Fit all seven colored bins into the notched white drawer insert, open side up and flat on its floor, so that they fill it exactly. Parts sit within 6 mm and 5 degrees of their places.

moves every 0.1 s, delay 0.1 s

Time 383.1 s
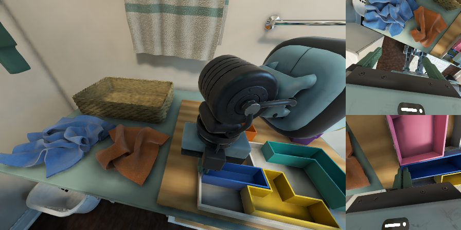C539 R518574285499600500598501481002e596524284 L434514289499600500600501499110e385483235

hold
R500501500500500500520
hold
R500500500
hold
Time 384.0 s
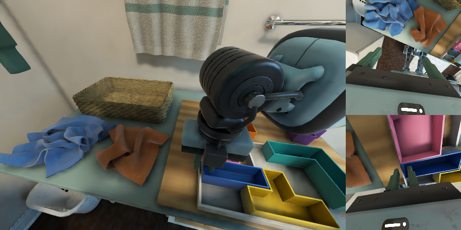C539 R519569286499600500598501481022e596522283 L434514289499600500600501499110e385483235

R531473510500501500500
R543485514500502500500
R550496516500502500500e541508476
R552500517500502500500e539510474
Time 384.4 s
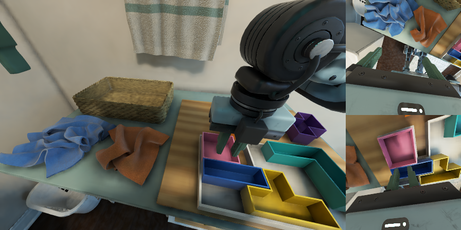C539 R537561291499600500598501479022e611522275 L434514289499600500600501499110e385484235

R552501517500503500500e535510473
R552502517
R551501517500502500500
R551500517500502499500
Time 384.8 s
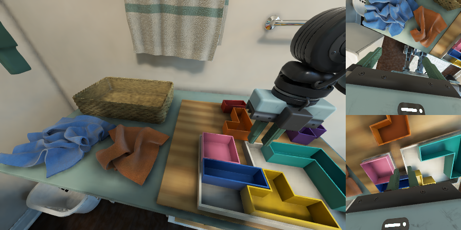C539 R560562299499600500597501475022e626528263 L434514290499600500600501499110e385484235

R551500517500502499500
R551501517500503500500
R551501517500503500500
R550500517500502499500e511504483
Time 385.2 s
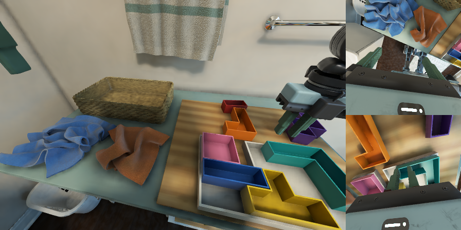C539 R582562306499600500596501472022e633532253 L434514290499600500600501499110e385484235

R551500517500502499500e509502485
R552501517500502499500e507503488
R551501518500502500500e505504492
R551500518500503500500e503502494
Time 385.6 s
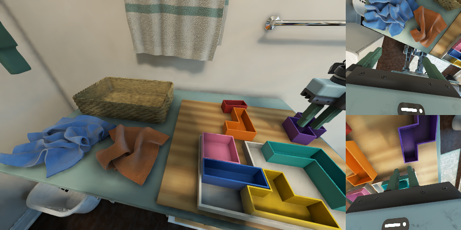C539 R605563313499600499595500469022e637534248 L434514289499600500600501499110e385484235

R549501517e501500498
R546504515501502499500
R536506513
R522507508
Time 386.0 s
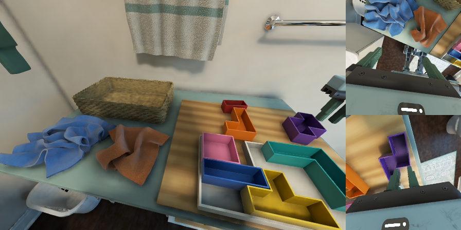C539 R626565320499600499594500466022e637534248 L434514289499600500600501499110e385484235

R510506504500501499500
R503503502
hold
hold
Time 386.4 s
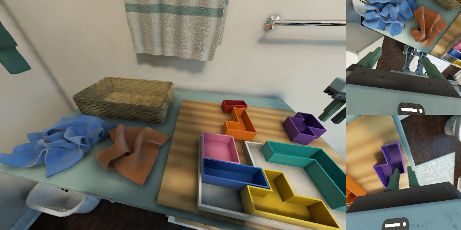C539 R627566321500600499594500465022e637535248 L434514289499600500600501499110e385484235

hold
hold
R499505500
R499511499
R500517499501499500500
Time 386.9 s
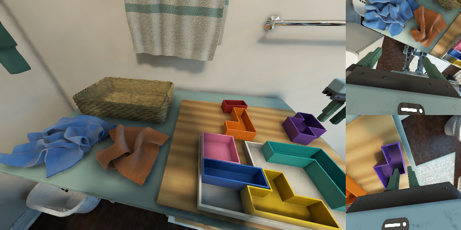C539 R627568320500600499594500465022e637536247 L434514289499600500600501499110e385484235

R500519499
R500516500500500500500
R500511500
R500506500
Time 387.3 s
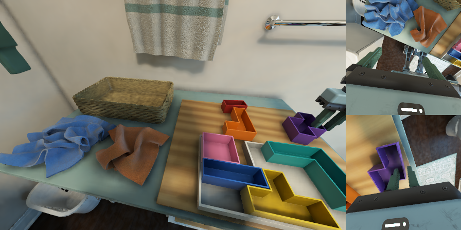C539 R627575320500600500594500466022e638538246 L434514289499600500600501499110e385483235

hold
hold
R500500500500500500478
hold
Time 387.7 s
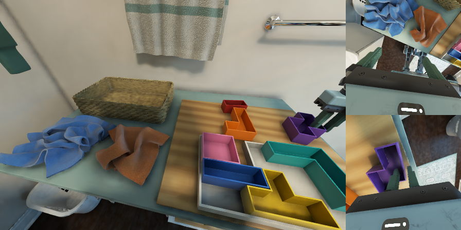C539 R627575320500600500594500466017e638538246 L434514289499600500600501499110e385484235

hold
hold
R500498500
R500492500
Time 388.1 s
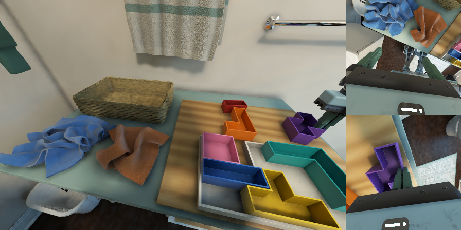C539 R627575320501600500594499466002e638538246 L434514289499600500600501499110e385484235

R500482500
R498469498500497500500
R494460495500494500500
R489468490500489500500
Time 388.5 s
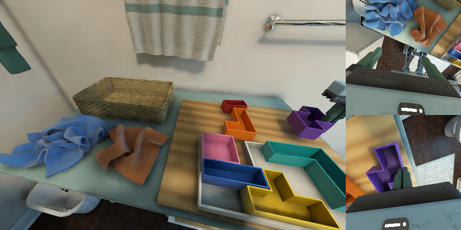C539 R626563319500600500595500470002e637535247 L434514289499600500600501499110e385484235

R485484486500484500500e502493493
R484495484500482500500
R483498484500482501500
R483500484499482501500
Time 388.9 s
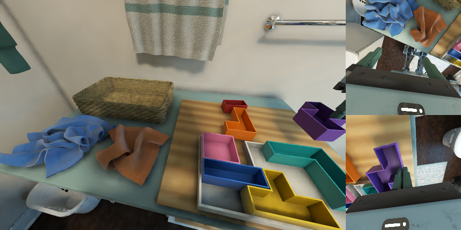C539 R619558313500600501600500495002e638533244 L434514289499600500600501499110e385483235

R483500485499482500500
R483500485500482500500
R483500484500482500500
R484500484500482501500
